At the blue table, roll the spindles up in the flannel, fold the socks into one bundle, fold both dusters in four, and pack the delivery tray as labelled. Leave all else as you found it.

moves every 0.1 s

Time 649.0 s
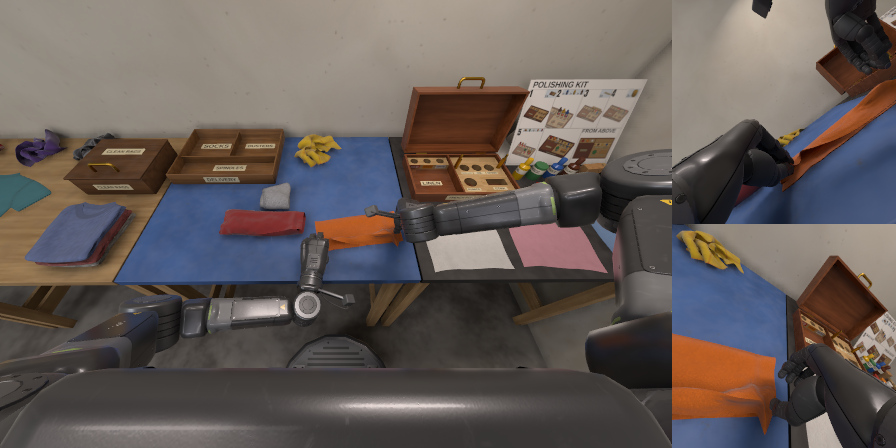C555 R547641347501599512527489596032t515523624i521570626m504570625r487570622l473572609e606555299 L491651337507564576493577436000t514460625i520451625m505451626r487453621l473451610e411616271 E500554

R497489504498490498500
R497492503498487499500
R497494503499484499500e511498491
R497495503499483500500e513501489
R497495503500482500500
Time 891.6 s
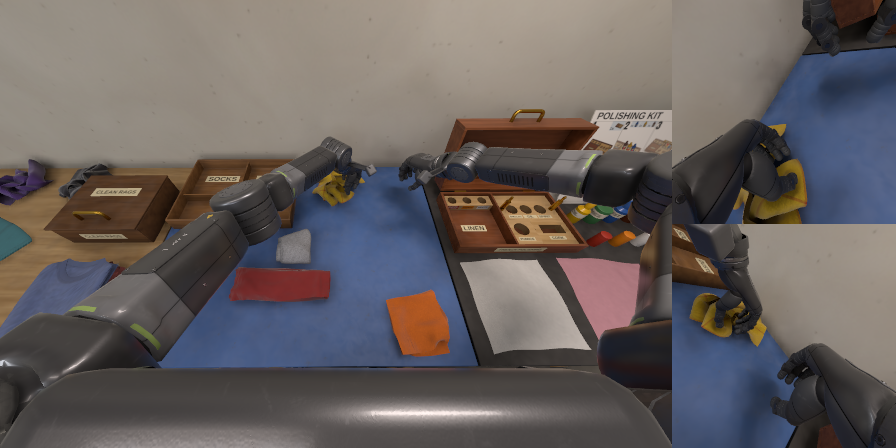C555 R558631381492599515456483588027t515526624i521568626m504568625r487568621l473570609e611552294 L513647390496600492451491413027t515474624i521432625m504432625r487432621l472430609e460579309 E500554

L499506499
L499508498500499500500
L499507498
L499506499
L499506498
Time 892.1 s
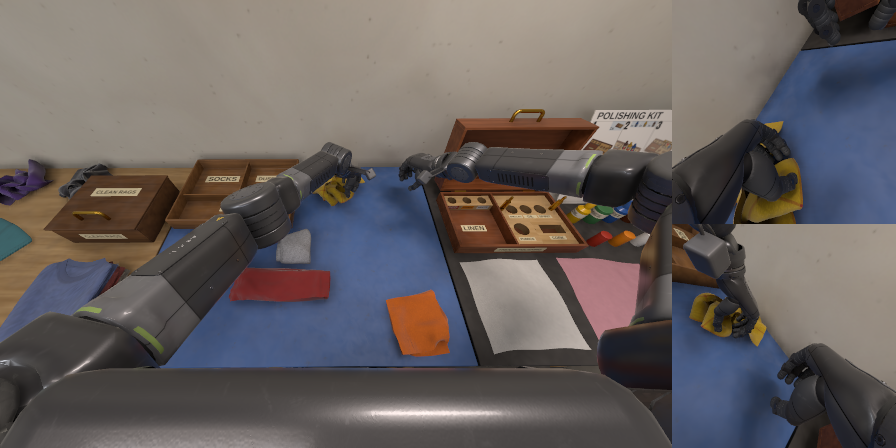C555 R558631381492599515456483588027t515526624i521568626m504568625r487568621l473570609e611552294 L513651390496600492452491413027t515474624i521432625m504432625r487432621l472430609e466579307 E500554

hold
L498500498
hold
L499498498
hold
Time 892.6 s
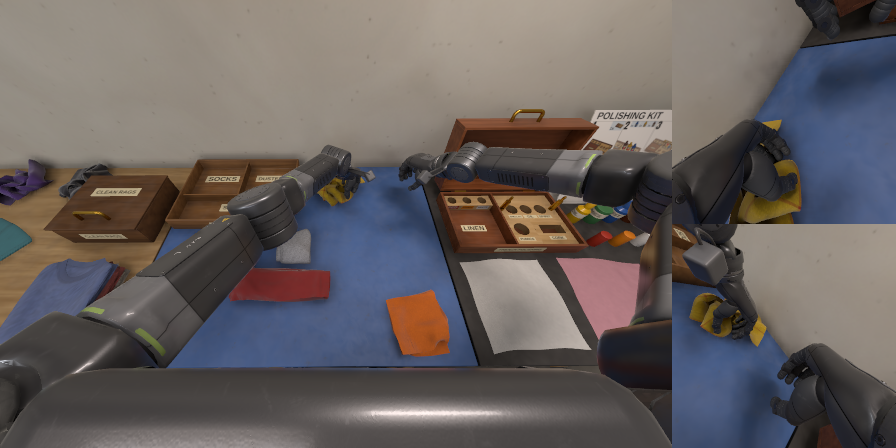C555 R557631381492599515456483588027t515526624i521568626m504568625r487568621l473570609e610552294 L513653390496600492452491413027t515474624i521432625m504432625r487432621l472430609e468579306 E500554

hold
hold
Lt500497500i500503500m500502500r500502500l500503500
Lt500495500i500505500m500504500r500505500l500505500
Lm500504500l500505500
Lt500496500i500505500m500504500r500505500l500505500
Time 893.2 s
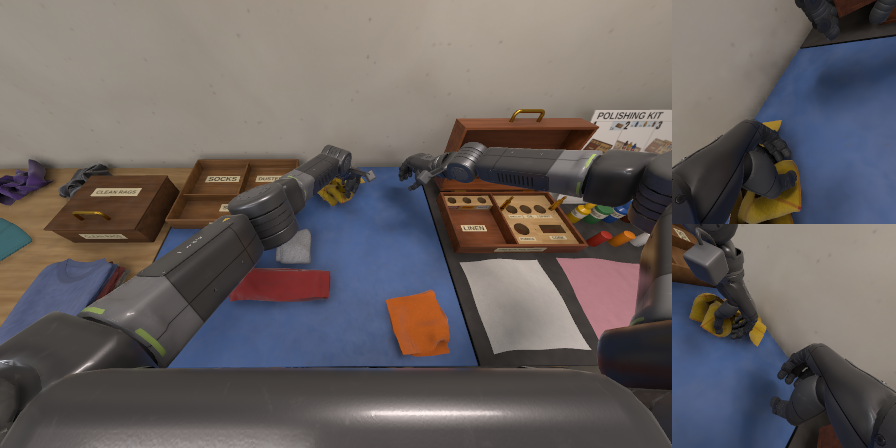C555 R557631381492599515456483588027t515526624i521568626m504568625r487568621l473570609e610552294 L513653390496600492452491413021t515471624i521436625m504435625r487435621l472433609e468579306 E500554

Lt500496500i500505500m500504500r500505500l500506500
Lt500496500i500505500m500504500r500505500l500506500
Lt500496500i500505500m500504500r500505500l500506500
Lt500496500i500505500m500504500r500505500l501506500
Lt500496500i500505500m500504500r500505500l501506500
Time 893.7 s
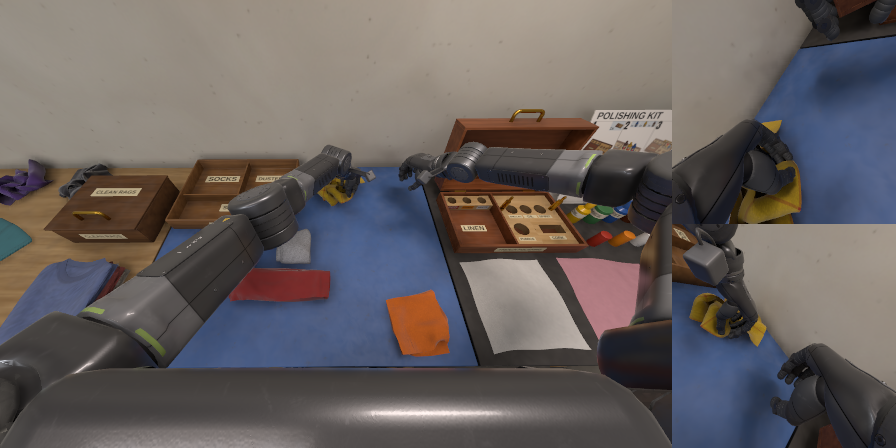C555 R557631381492599515456483588027t515526624i521568626m504568625r487568621l473570609e610552294 L513653390496600492452491413009t515465624i521443626m504441625r487442621l472442609e468579306 E500554

Lt500496500i500506500m500505500r500505500l500506500
Lt500496500i500506499m500505500r500505500l500506500
Lt500495500i500506499m500505500r500505500
Lt500494500i500506498m500505500r500505500
Lt500493499m500505500r500504500
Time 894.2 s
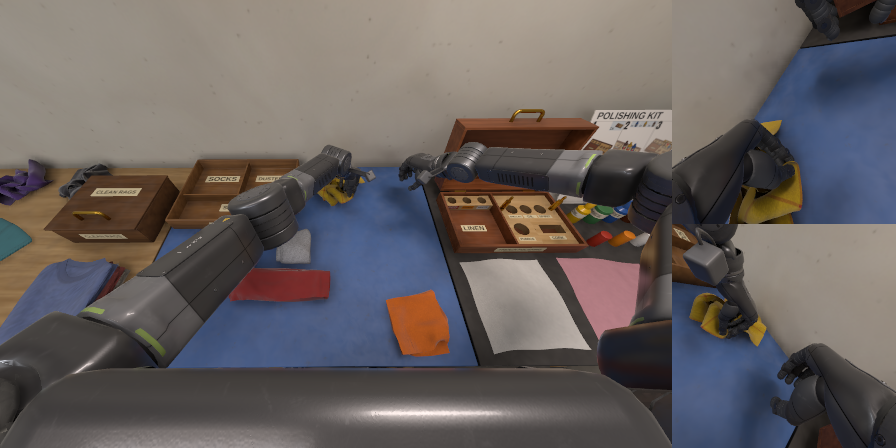C555 R557631381492599515456483588027t515526624i521568626m504568625r487568621l473570609e610552294 L513653390496600492452491413000t515462625i521448626m504448625r487451622l472450610e468579306 E500554

Lt500495499m500505500
Lt501491497m500501499
Lt501484494i499509497m500503498
Lt502476491i498513495m500504497
Lt502476490i498514494
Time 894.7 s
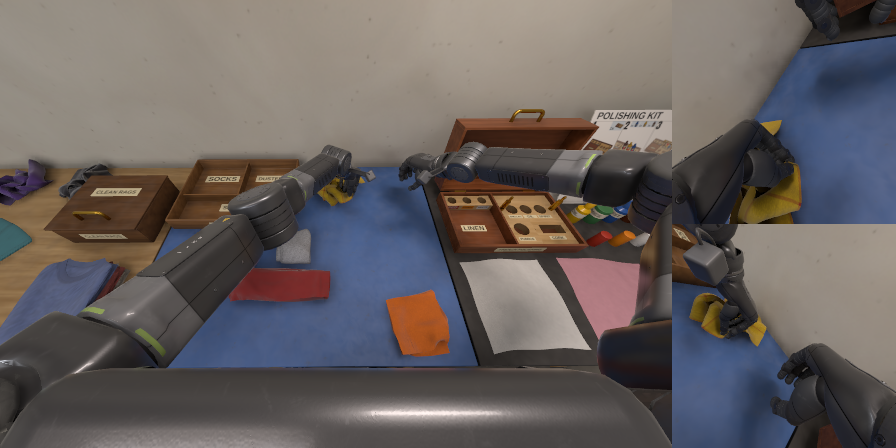C555 R557631381492599515456483588027t515526624i521568626m504568625r487568621l473570609e610552294 L513653390496600492452491413000t515459625i522449626m504450625r487453622l472451609e468579306 E500554

Lm501505497
hold
hold
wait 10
L500494497501502500500
L501490493502504499500
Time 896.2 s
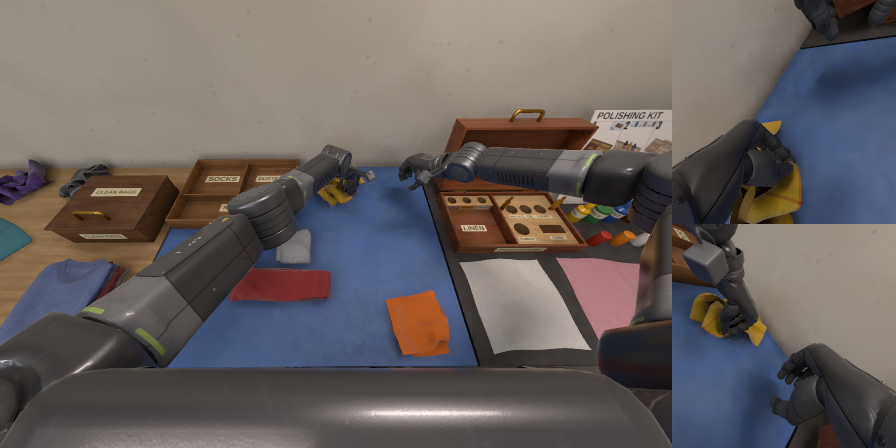C555 R557631381492599515456483588027t515526624i521568626m504568625r487568621l473570609e610552294 L513652390496600493451492413000t515457624i522450625m504449625r487453622l472451609e466580307 E500554

L501489490503505499500
L502491488502505499500e473503504
L505492485501508498500e478500504
L506492483502512498500e478502502
L506492481502513497500t503479491
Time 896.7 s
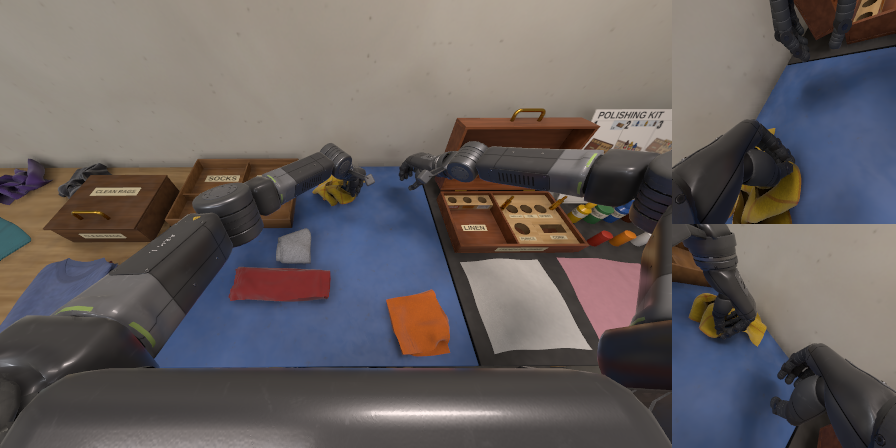C555 R558630381492599515456483588027t515526624i521568626m504568625r487568621l473570609e611551294 L516647384497600498439496421000t514457624i522451625m504449625r487453622l472451609e450582309 E500554

L506493478502513497500
L506494475502513498500
L507494473502513498500
L507495473501513498500
L506497473501513498500
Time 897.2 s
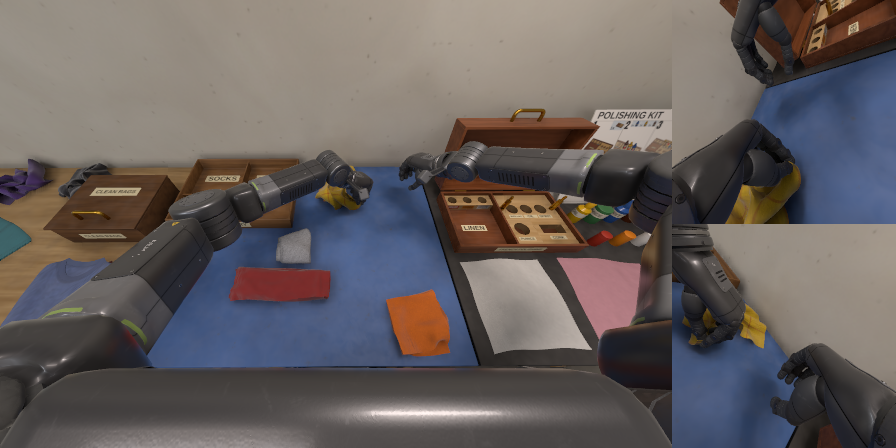C555 R558630381492599515456483588027t515526624i521568626m504568625r487568621l473570609e611551294 L520645372501600502422502437000t514457624i522451625m504449625r487453622l472451609e439585308 E500554

L506498472501513497500
L505499472501513496500
L504498473501514496500e487504496
L504499471501514497500e488503496
L503499470501514497500e488504496
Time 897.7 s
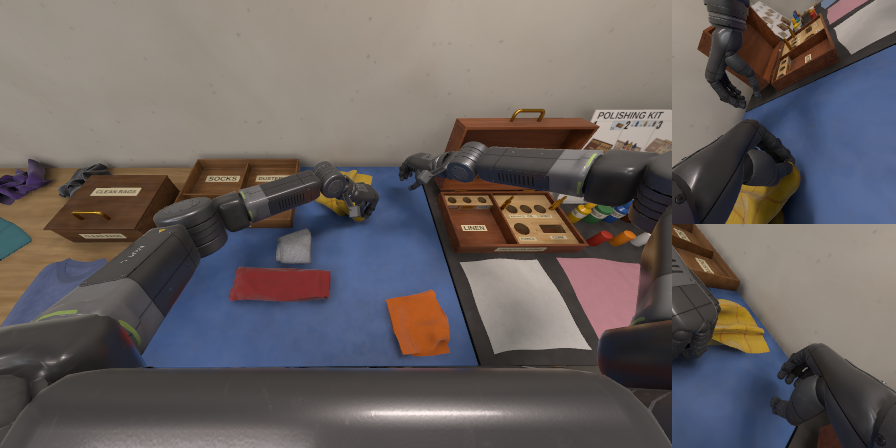C555 R558631381492599515456483588027t515526624i521568626m504568625r487568621l473570609e611551294 L523644359507600503410507456000t514457624i522451625m504449626r487453622l472451609e432588306 E500554

L504500468501513496500
L503499468501513496500
L503499470501513497500
L501499481501508498500
hold
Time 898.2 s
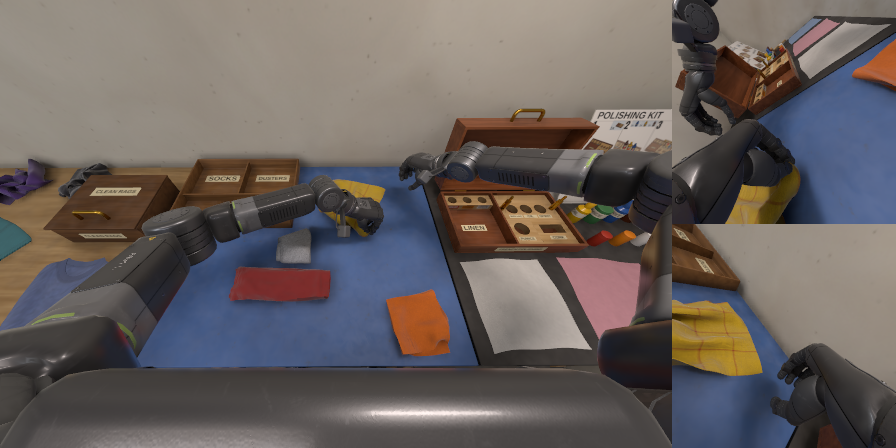C555 R558630381492599515456483588027t515526624i521568626m504568625r487568621l473570609e611551294 L526645343513599504403514479000t514457624i522451625m504449626r487453622l472451609e427591303 E500554

hold
hold
hold
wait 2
L500499500
hold
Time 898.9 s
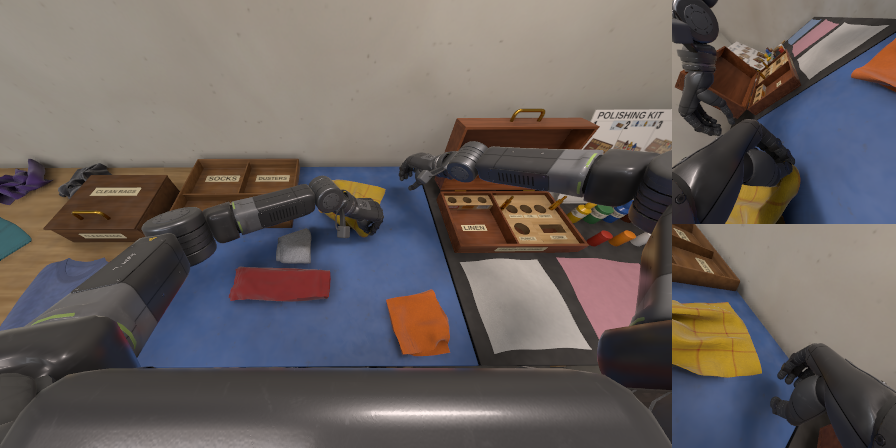C555 R558631381492599515456483588027t515526624i521568626m504568625r487568621l473570609e611551294 L526645343513599503403514479000t514457624i522451625m504449626r487453622l472451609e427591303 E500554

hold
hold
R499500499499495498500e497501503 L500499491500503499500
R498502499498490497500 L502500483500505498500
R498503499497488498500 L503501480500506498500
R498503499497488498500 L503501481500506498500
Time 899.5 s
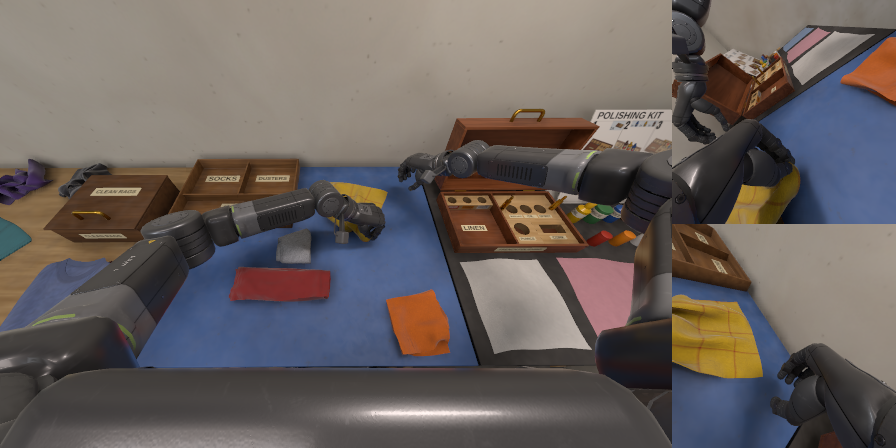C555 R558632381493599511446487583027t515526624i521568626m504568625r487568621l473570609e610553295 L527645338515599502402515485000t513457624i522451625m504449626r487453622l472451609e426593302 E500554

R498502499497488497500 L503500480500506498500
R498502499497488497500 L503501480500506498500
R497502499498488498500 L503501480500506498500
R498503499498488498500 L502501481500506498500
R498503499497488497500 L502500481500506498500
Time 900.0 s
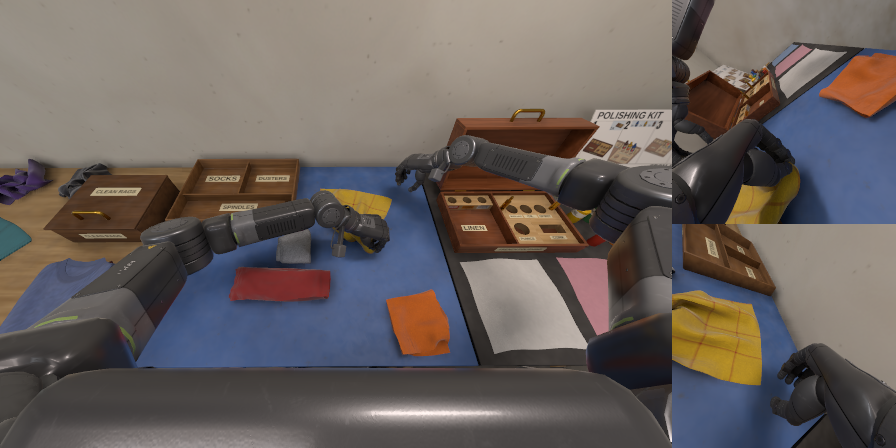C555 R557634381495600505428493569027t515526624i521568626m504568625r487568621l473570609e607561296 L529646328519598501402519495000t513457624i522451625m504449626r487453622l472451609e424595300 E500554

R498502499498488497500 L502501482500505498500e499501499
R498500499499493499500 L502500488500503499500
L500499495
R500499499
hold
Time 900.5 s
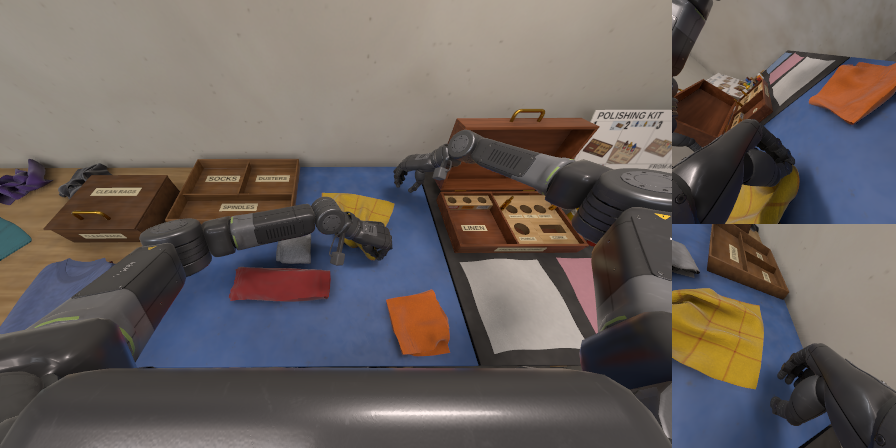C555 R557635381497600502421496561027t515526624i521568626m504568625r487568621l473570609e605564298 L530647323520598500402520500000t513457624i522452625m504449626r487453622l472451609e424595300 E500554

hold
hold
hold
R500498500500500499500
hold
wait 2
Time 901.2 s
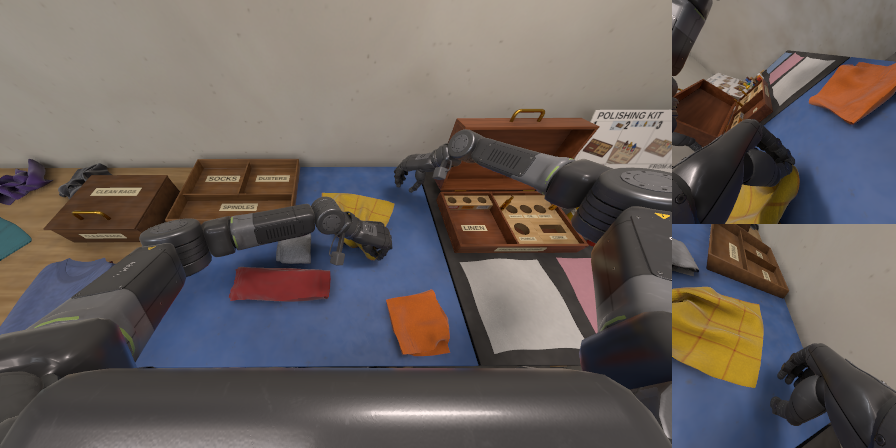C555 R557635381498600502421497561027t515526624i521568626m504568625r487568621l473570609e605563298 L530647323520598500402520500000t513457624i522452625m504449626r487453622l472451609e424595300 E500554

R490505497500495500500
R481511495499491499500
R479514494499490499500
R481512495500490499500
R484513494499490499500
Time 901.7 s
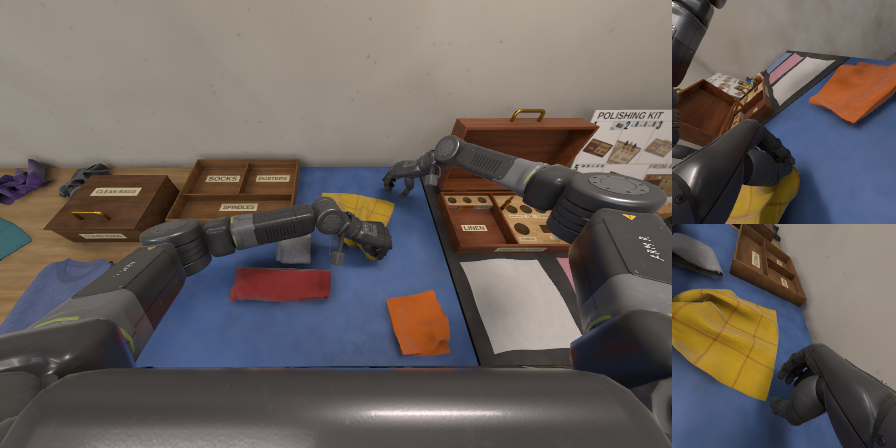C555 R549641379499600501412499548027t515526624i521568626m504568625r487568621l473570609e600568301 L530647323520598500402520500000t513457624i522452625m504449626r487453622l472451609e424595300 E500554

R487513495499491499500
R490513496500493499500
R491513497500495499500
R494512498500497499500
R495511497500497500500
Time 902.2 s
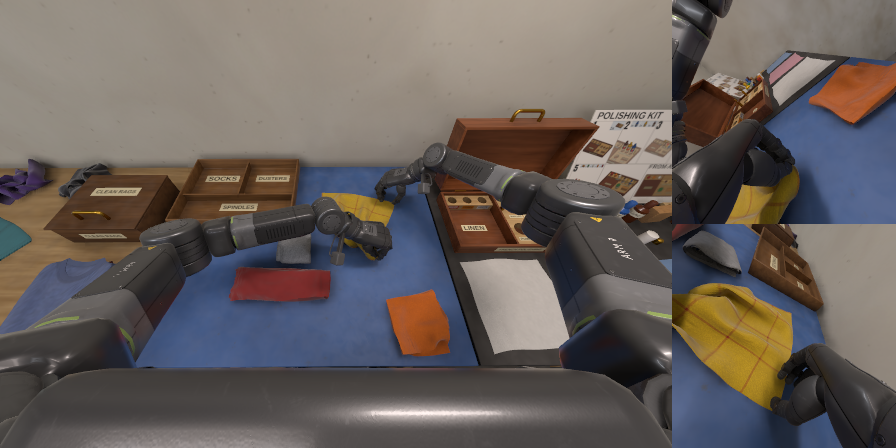C555 R545649377500600500408500539027t515526624i521568626m504568625r487568621l473570609e593573303 L530647323520598500402520500000t513457624i522452625m504449626r487453622l472451609e424595300 E500554

R498509498e494504502
R498508498
R499505500
R499504499
hold
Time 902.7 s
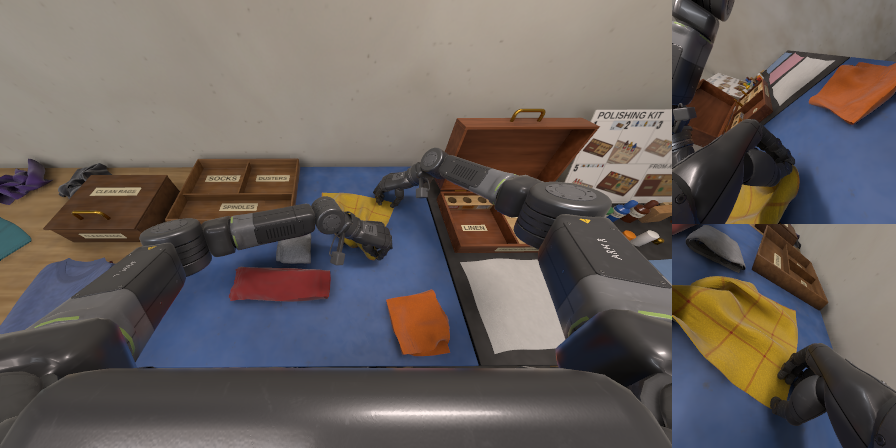C555 R544653377500600500407500538027t515526624i521568626m504568625r487568621l473570609e591575304 L530646323520598500402520500000t513457624i522452625m504449626r487453622l472451609e424595300 E500554

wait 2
R500499499
R500500499
R499502499
R499503499
R500503499500500499500
hold
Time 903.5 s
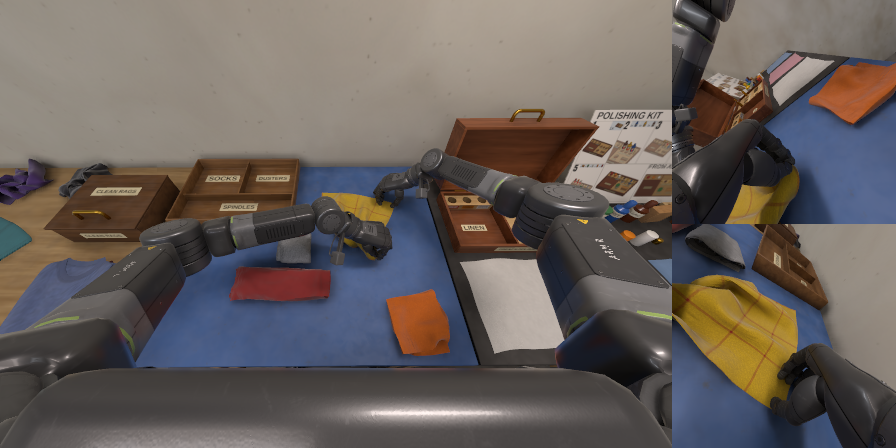C555 R544653378500600500407500538027t515525624i521567625m504568625r487568621l473570609e591576304 L530646323520598500402520500000t513457624i522452625m504449626r487453622l472451609e424595300 E500554

hold
Rt500504500i500495500m500496500r500496500l500495500
hold
R500502498i500495500m500495500r500496500l500495500
Rt500504500i500494500m500495500r500495500l500495500
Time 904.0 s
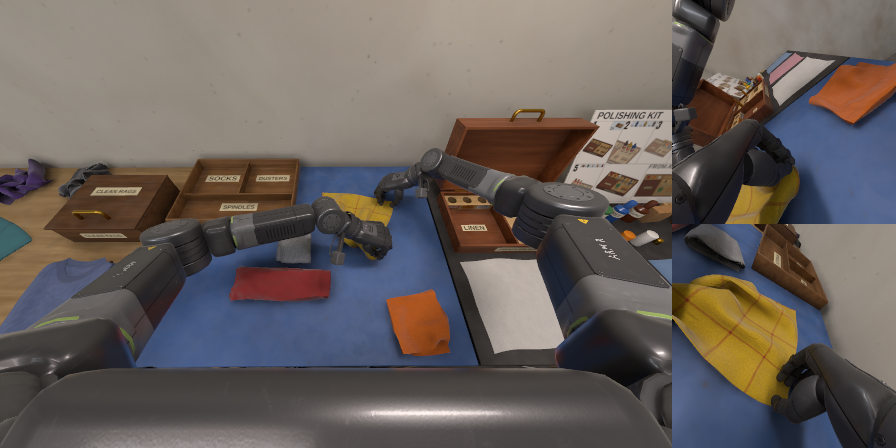C555 R544653378500600500407500538020t515528624i521563626m504563625r487564621l473565609e591576304 L530646323520598500402520500000t513457624i522452625m504449626r487453622l472451609e424595300 E500554

Ri500495500m500495500l500495500
R500503498t500504500i500494500m500495500r500495500l500495500
Rt500505500i500493499m500495500r500495500l500495500
Ri500493499m500495500r500495500l500495500
R500502498t500505500i500493500m500495500r500495500l500495500
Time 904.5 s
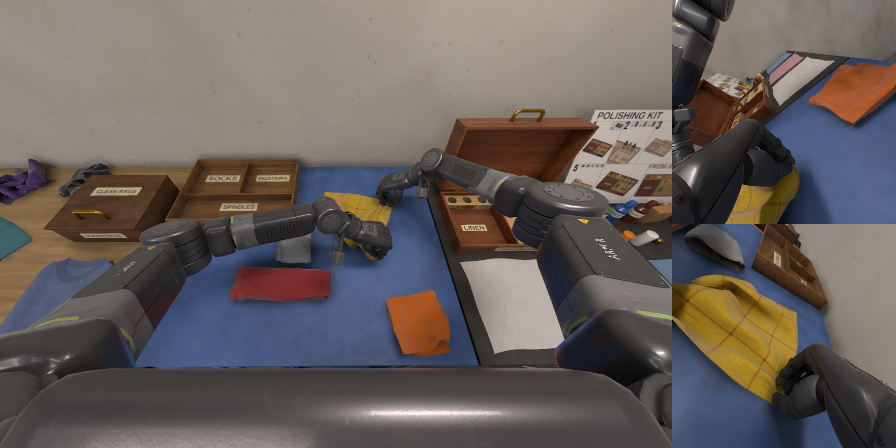C555 R545653378500600500408500538008t515532625i521555625m504555625r487556621l472557609e591576304 L530646323520598500402520500000t513457624i522452625m504449626r487453622l472451609e424595300 E500554

R499502498t500506500i500495500m500495500r500495500l500494500
Rt500506500i500494499m500495500r500495500l500494500
Rt500506500i500494498m500495500r500495500l500494500
Rt500502500m500495500r500495500
R499503498t501510497i499495498m500498499r500496500
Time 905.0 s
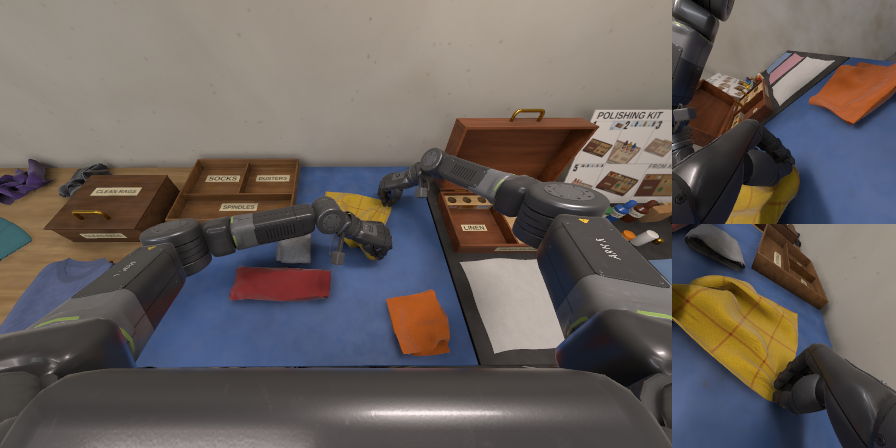C555 R544653378501600500407501538000t515535626i522550625m504549626r487549622l472549610e591575304 L530646323520598500402520500000t513457624i522452625m504449626r487453622l472451609e424595300 E500554

Rt501518493i498490496m500496497
Rt502525490i498487495m501494496
R499502498
hold
Rm500494497
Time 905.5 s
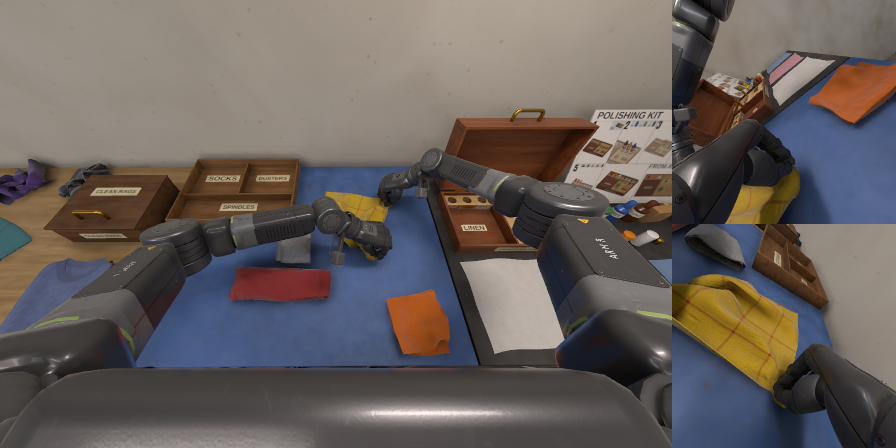C555 R544653378501600500407501538000t515540624i521546624m505550625r487547622l472549609e591576304 L530646323520598500402520500000t513457624i522452625m504449626r487453622l472451609e424595300 E500554

R499502498
hold
Rt503520492
hold
R499503499
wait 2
R499502498
hold
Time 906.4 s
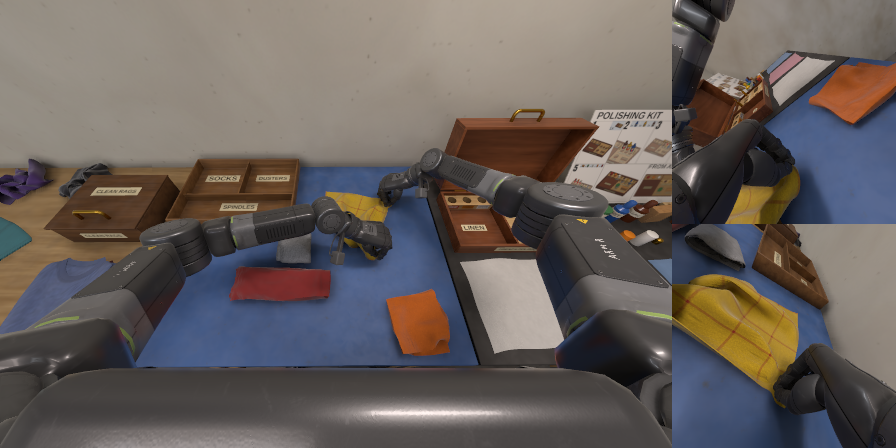C555 R544653378501600500407501538000t514540624i521547624m504550625r487547622l472549609e591576304 L530646323520598500402520500000t513457624i522452625m504449626r487453622l472451609e424595300 E500554

hold
hold
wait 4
R499498498
R499493498
R499489499
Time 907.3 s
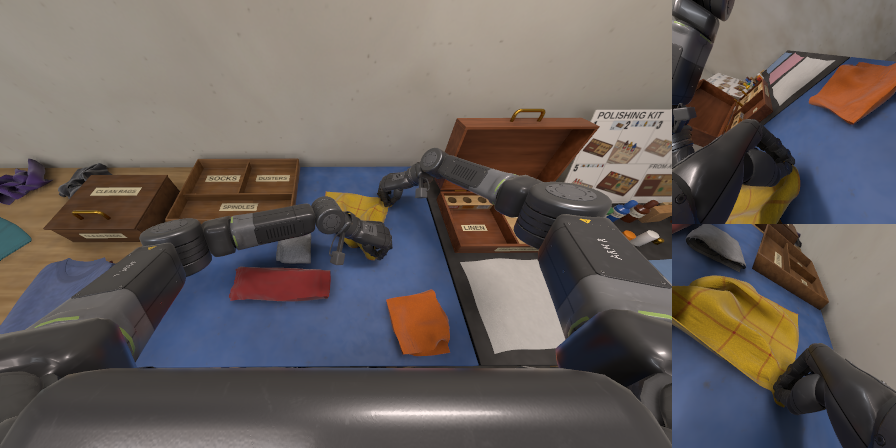C555 R544652377501600500407501538000t514540624i521547624m504550625r487547622l472549609e591575304 L530646323520598500402520500000t513457624i522452625m504449626r487453622l472451609e424595300 E500554

R499488499
R499488498500500501500
R499488498
R499492499
hold
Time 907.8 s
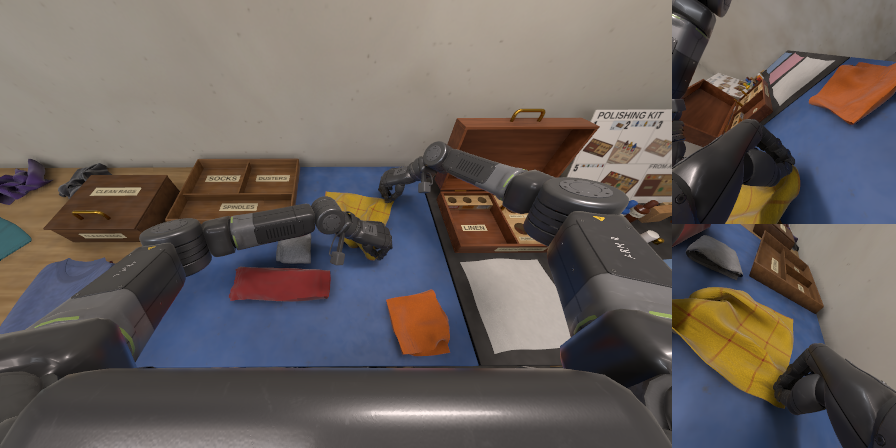C555 R544647377500600500407500538000t514540624i521547624m504550625r487547622l472549609e594572303 L530646323520598500402520500000t513457624i522452625m504449626r487453622l472451609e424595300 E500554

hold
hold
R499498499
R497491500 L499492499500500499500
R494478501501499500500 L499481499
R491468501501498501500 L499471500500500498500
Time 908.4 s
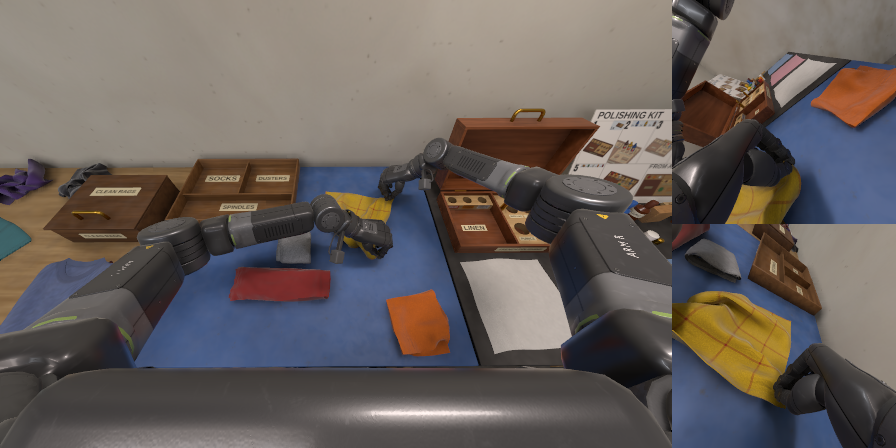C555 R543643378500600500407500537000t514540624i521547624m504550625r487547622l472549609e594570303 L530643323521598500402521500000t513457624i522452625m504449626r487453622l472451609e423594300 E500554

R491464501e503481503 L500468499
R491464501501498501500e502481503 L500467499500500498500
R493464501501498502500e503483501 L500467499500500498500
R494463501e503484500 L501464499500500498500
R495461501501499502500e503483501 L501462499500500497500
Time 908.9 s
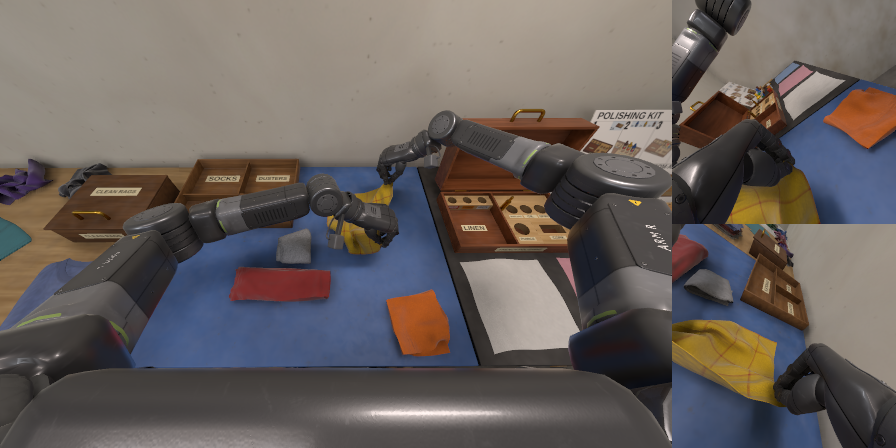C555 R539625379497600501406496535000t514540624i521547624m504550625r487547622l472549609e597561304 L531626323524597500403524500000t513457624i522452625m504449626r487453622l472451609e421588303 E500554

R495458501501498502500 L501459499500500496500
R495457500500498502500 L501458499500500496500
R495457500500499502500 L502458499500501496500
R496458500501499502500 L503458499500501496500
R497461499501499502500e501482499 L505461499500500497500
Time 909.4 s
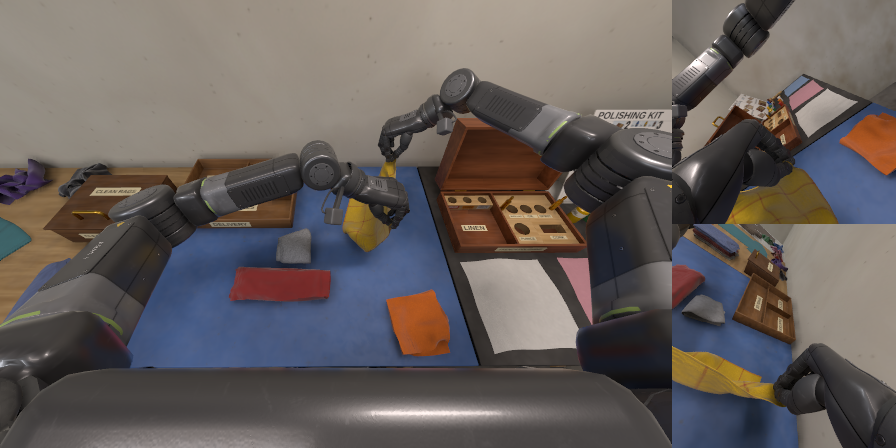C555 R537603380493600503406492532000t514540624i521547624m504550625r487547622l472549609e598552304 L532604323531595500405531500000t513457624i522452625m504449626r487453622l472451609e420580307 E500554

R498466499501499503500 L505466499500500497500
R502470499 L508469499500500496500
R507474499500499502500 L512474499500500496500
R514476500 L518477500500500497500e516489508
R521479500501499501500 L524480500500500497500e521489508
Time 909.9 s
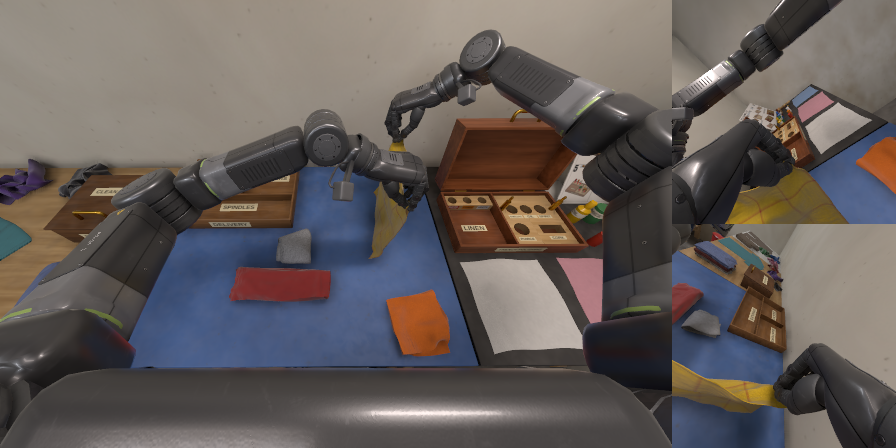C555 R540588380489599504405488530000t514540624i521547624m504550625r487547622l472549609e599546303 L539589323537593500407537500000t513457624i522452625m504449625r487453622l472451609e425574310 E500554

R526483499501499501500 L528483499500500497500
R527487498500499502500 L528487499500500496500
R525492498 L525492499
R522496499 L522496499501500498500
R520498499 L521499499501500498500
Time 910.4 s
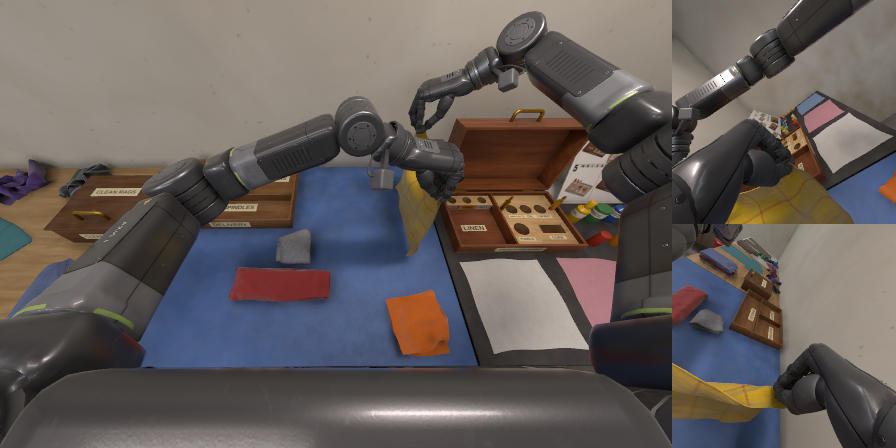C555 R554582380487599504405486529000t514540624i521547624m504550625r487547622l472549609e603546300 L553583324541591500409541500000t513457624i522452625m504449625r487453622l472451609e437572313 E500554

R519499499500499500500e503498498 L520499499e512501500
R519499499 L520499498500500498500
R520499499 L519500499
R520500498 L519501499500500498500
R520501498500499499500 L519501499e518497500
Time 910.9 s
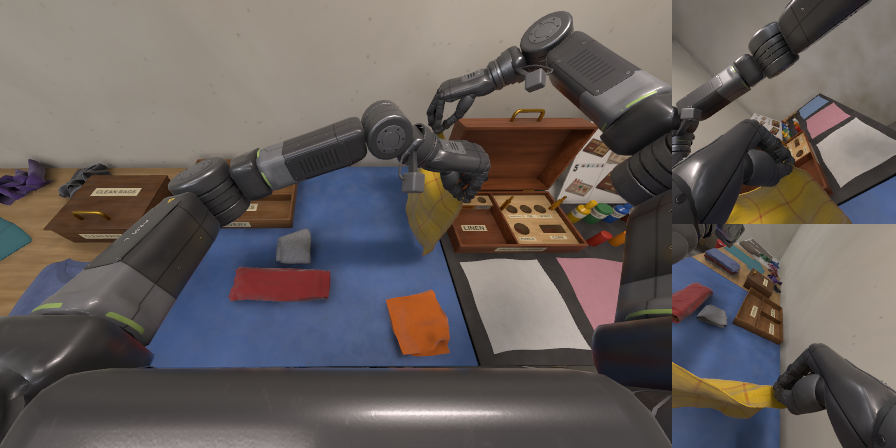C555 R565583380486599504405486528000t514540624i521547624m504550625r487547622l472549609e605546299 L564584324543590500410543500000t513457624i522452625m504449625r487453622l472451609e448572313 E500554

R515500499 L513500498e512494501
R506499499 L505499498e505497500
Le501499500
hold
hold
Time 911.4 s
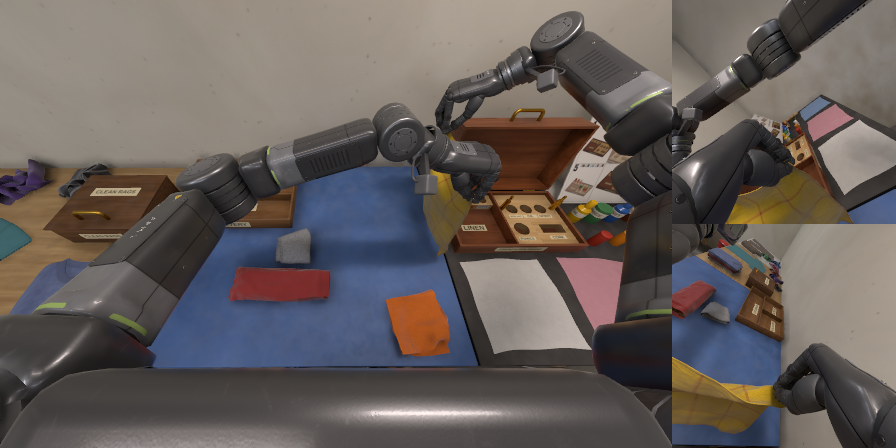C555 R569583380487599504405486527000t514540624i521547624m504550625r487547622l472549609e605546299 L568584323544590500410544500000t513457624i522452625m504449625r487453622l472451609e450570313 E500554

hold
hold
hold
hold
hold
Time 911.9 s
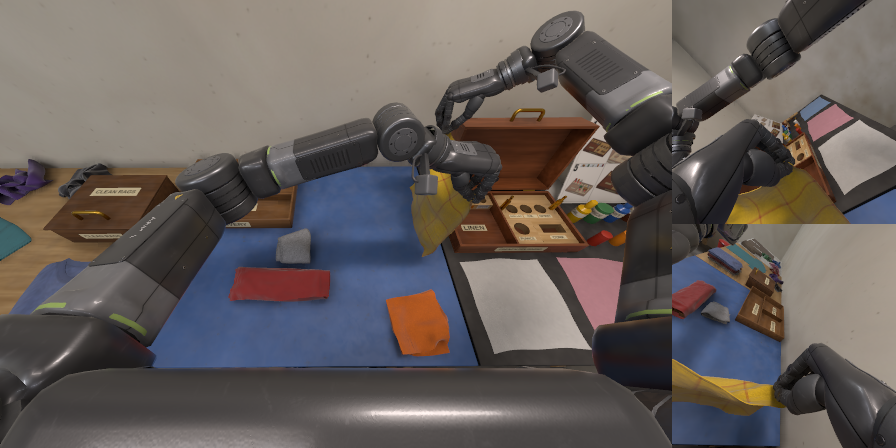C555 R569583380487599504405487528000t514540624i521547624m504550625r487547622l472549609e605546299 L568584323544590500410544500000t513457624i522452625m504449625r487453622l472451609e450569313 E500554

hold
L499499499
hold
hold
hold
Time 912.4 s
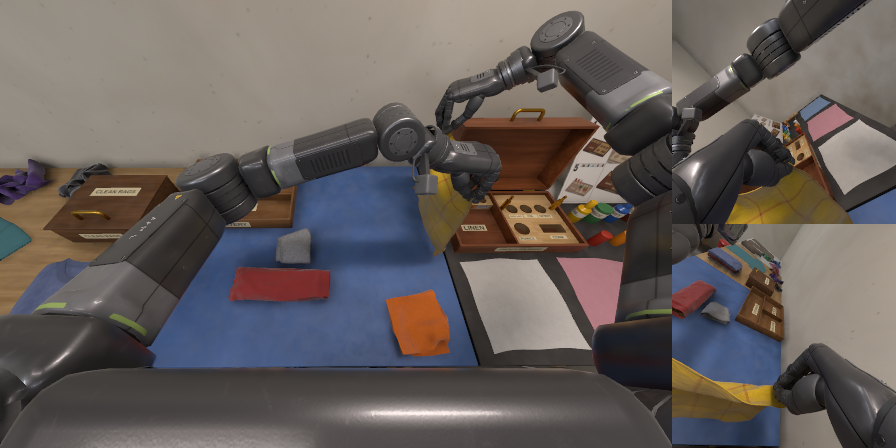C555 R569583380487599504405487528000t514540624i521547624m504550625r487547622l472549609e605546299 L568584324544590500410544500000t513457624i522452625m504449625r487453622l472451609e450570313 E500554

hold
hold
hold
hold
hold
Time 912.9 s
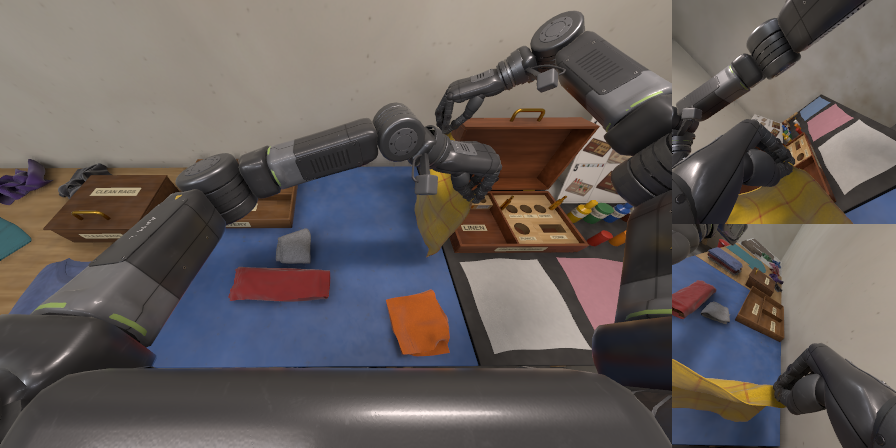C555 R569583380487599504405487528000t514540624i521547624m504550625r487547622l472549609e605546299 L568584324544590500410544500000t513457624i522452625m504449625r487453622l472451609e450570313 E500554

hold
hold
hold
hold
hold
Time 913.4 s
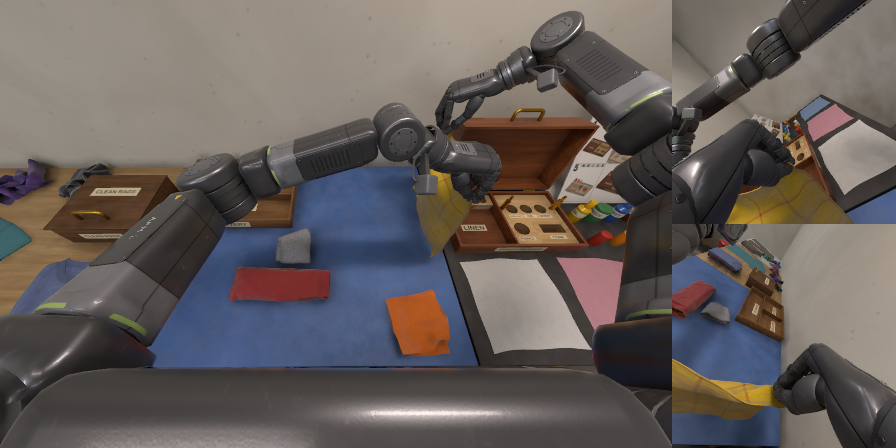C555 R569583380487599504405487528000t514540624i521547624m504550625r487547622l472549609e605546299 L568584324544590500410544500000t513457624i522452625m504449625r487453622l472451609e450570313 E500554

hold
hold
hold
hold
hold
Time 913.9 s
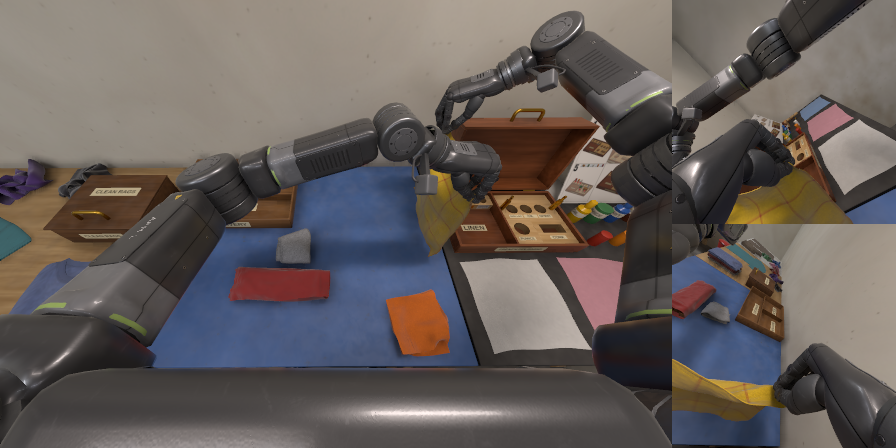C555 R569583380487599504405487528000t514540624i521547624m504550625r487547622l472549609e605546299 L568584324544590500410544500000t513457624i522452625m504449625r487453622l472451609e450570313 E500554

hold
hold
hold
hold
hold
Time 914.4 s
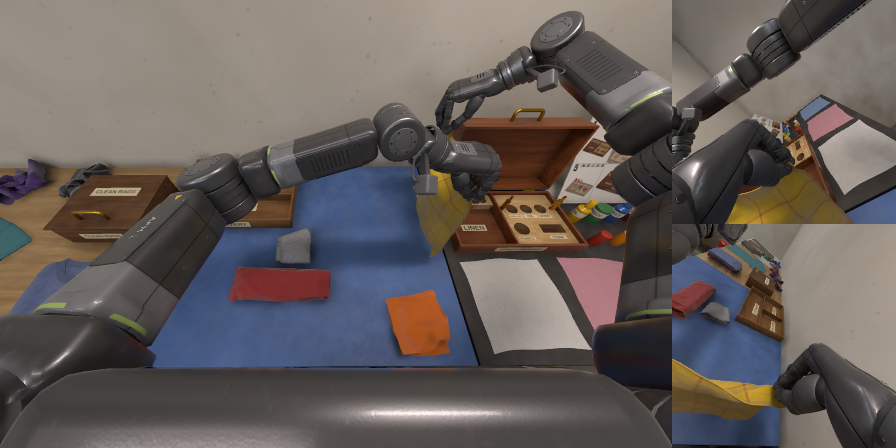C555 R569583380487599504405487528000t514540624i521547624m504550625r487547622l472549609e605546299 L568584324544590500410544500000t513457624i522452625m504449625r487453622l472451609e450570313 E500554

hold
hold
hold
R482498498 L483498498
R466497498 L468497498500500501500
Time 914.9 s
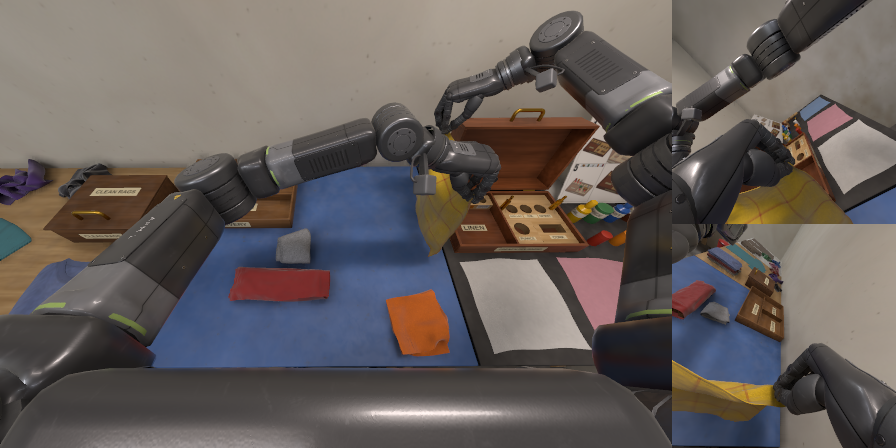C555 R567583380487599504405486528000t514540624i521547624m504550625r487547622l472549609e604546299 L566584323544590500410544500000t513457624i522452625m504449625r487453622l472451609e448570313 E500554

R457497499501500500500e493498504 L460497499500499502500
R459497499e492497506 L461497498500500502500
R461497499e491499506 L463498498500500502500
R463499498500500501500e489500508 L465499498500500502500
R464498498e488499509 L467497498500500502500
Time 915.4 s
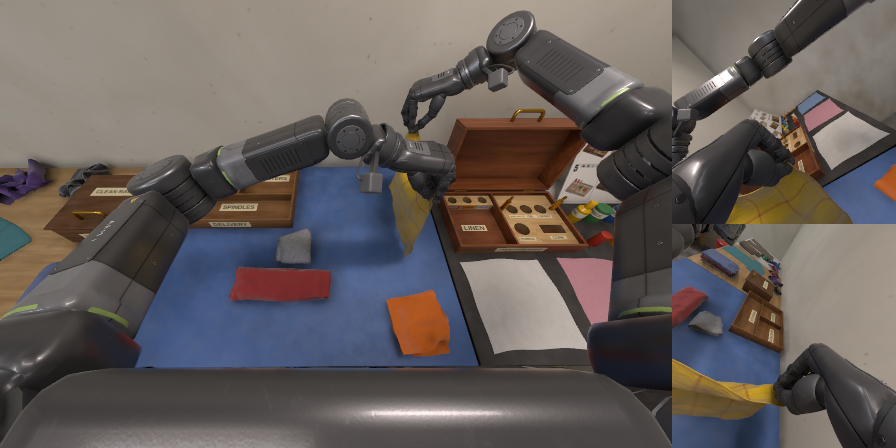C555 R548582380487599504405486528000t514540624i521547624m504550625r487547622l472549609e601545302 L548584323541591500409541500000t513457624i522452625m504449625r487453622l472451609e431570312 E500554

R464498498e487498508 L467499498500500502500
R464498499e485497509 L465499499500500502500
R465498499 L466498499500500502500
R465498499 L466498499500501502500
R466499498 L466499499500501502500
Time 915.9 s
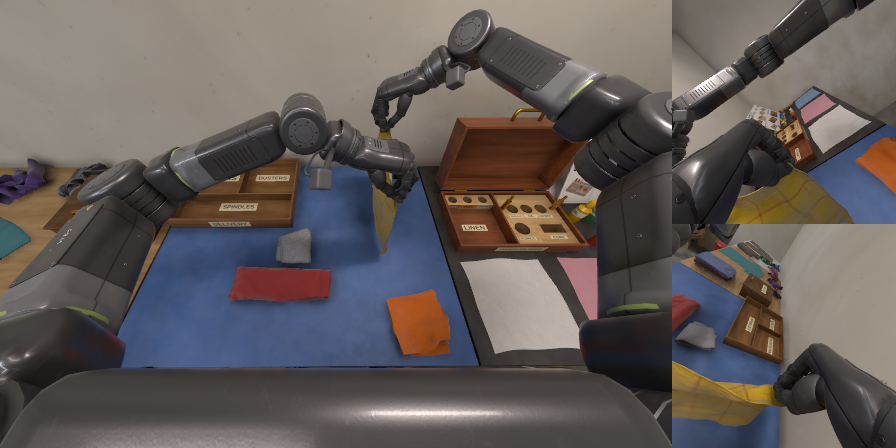C555 R528582380486599504405486527000t514540624i521547624m504550625r487547622l472549609e594543306 L529583323538593501407538500000t513457624i522452625m504449625r487453622l472451609e416570308 E500554

R464499499 L464499499500500502500
R462499499e478496510 L463500498500500502500e471497486
R461499499e476495510 L462500499500500502500
R461498498e475497510 L462499499500500503500
R463499498e475499509 L463500499
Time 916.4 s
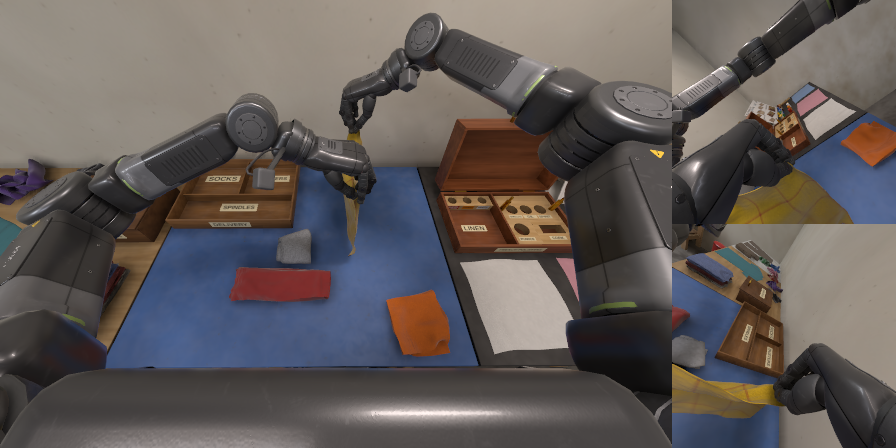C555 R508582380487599504405486527000t514540624i521547624m504550625r487547622l472549609e583542311 L509584323534594501406534500000t513457624i522452625m504449625r487453622l472451609e400569300 E500554

R466500499e475500508 L466500499500500502500
R469500499e477500506 L469500499500500502500
R472499499e478500505 L472500499500500503500
R476499499e480500504 L476500499
R480500499e482499503 L481500498499501502500
